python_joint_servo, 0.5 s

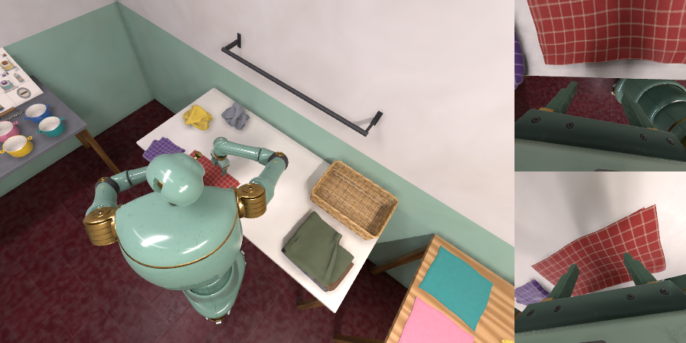R joints 63 39 -79 102 91 -93 -27, 449 -153 89, 6 12 -99, -90 -43 -11, 81. L joints 59 21 -82 105 84 -109 51, 397 39 86, 12 -4 -99, -90 -43 -10, 81. Torso joints 368. Base. Camera -300 -138 1288, 49 -16 -86, -21 -98 6
right.servo_j([1.094, 0.684, -1.375, 1.778, 1.595, -1.615, -0.470])
right.gripper.move(0.081)
left.servo_j([1.032, 0.370, -1.425, 1.838, 1.472, -1.904, 0.890])
left.gripper.move(0.081)
torso.move(0.368)
base.move(0.000, 0.000, 0.000)

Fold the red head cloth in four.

right.servo_j([1.124, 0.519, -1.352, 1.435, 1.746, -1.651, -0.810])
right.gripper.move(0.089)
left.servo_j([0.996, 0.232, -1.393, 1.646, 1.406, -1.799, 0.939])
left.gripper.move(0.089)
